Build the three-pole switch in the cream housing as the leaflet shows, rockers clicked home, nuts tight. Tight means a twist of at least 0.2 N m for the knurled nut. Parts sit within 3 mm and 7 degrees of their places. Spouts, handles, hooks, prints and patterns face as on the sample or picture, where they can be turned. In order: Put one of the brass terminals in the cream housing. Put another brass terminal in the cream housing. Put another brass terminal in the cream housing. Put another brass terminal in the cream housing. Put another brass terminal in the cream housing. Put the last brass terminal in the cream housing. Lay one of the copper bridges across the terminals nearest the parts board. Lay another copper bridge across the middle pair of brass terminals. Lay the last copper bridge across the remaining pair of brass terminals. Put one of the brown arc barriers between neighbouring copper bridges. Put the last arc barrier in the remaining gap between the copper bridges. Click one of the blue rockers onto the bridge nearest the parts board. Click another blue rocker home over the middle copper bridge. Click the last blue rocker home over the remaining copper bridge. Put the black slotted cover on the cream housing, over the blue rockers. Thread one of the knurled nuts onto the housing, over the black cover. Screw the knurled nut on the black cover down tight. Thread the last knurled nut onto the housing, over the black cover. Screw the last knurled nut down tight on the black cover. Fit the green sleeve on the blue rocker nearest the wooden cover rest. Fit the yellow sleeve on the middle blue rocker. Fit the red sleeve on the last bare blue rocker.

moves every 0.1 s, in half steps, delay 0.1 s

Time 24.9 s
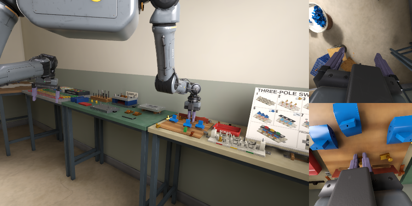C512 R565580503501600500412501547015e516513437 L352550470479597510590515540094e361513376

R508446485
R518438459500502500500
R525442431
R530458412498502502500e550508409
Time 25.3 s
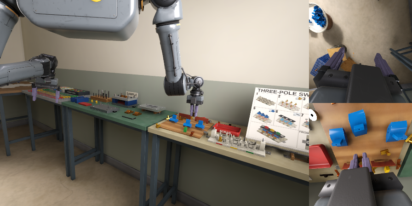C512 R568568497501600500412501548015e525514429 L353550470479597510590515540094e361513376

R533476405498502502500e526506413
R537490401500504500500e512506421
R539498401500504500500
R539500403
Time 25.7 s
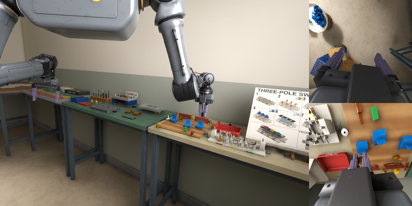C512 R576563475501600500413501550015e532516409 L353550470479597510590515540094e361513376

R537500403500504500500e477506443
R537502403e469506448
R537502401498502498500e477502455
R539500403498502498500
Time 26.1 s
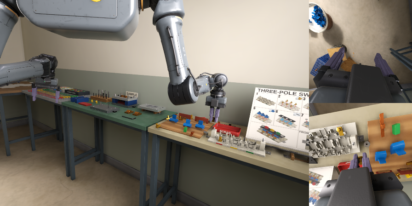C512 R584563453500600500415500552015e528517396 L352550469479597510590515540094e361513376

R539502403500504500500
R537512403
R536522409498504500500
R531534426
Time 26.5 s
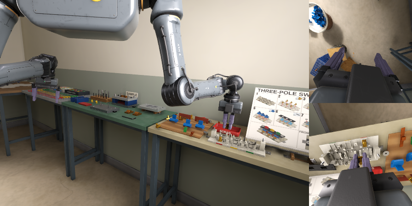C512 R593565431500600500416500554015e523517391 L353550469479597510590515540094e361513376

R522540448
R510532474500500498500
R503518493
R500510500
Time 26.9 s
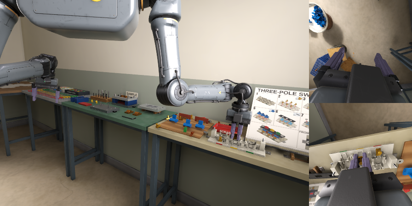C512 R597572421501600500416501555015e518519396 L352550470479597510590515540094e361513376

R500506500
hold
R500502502
hold
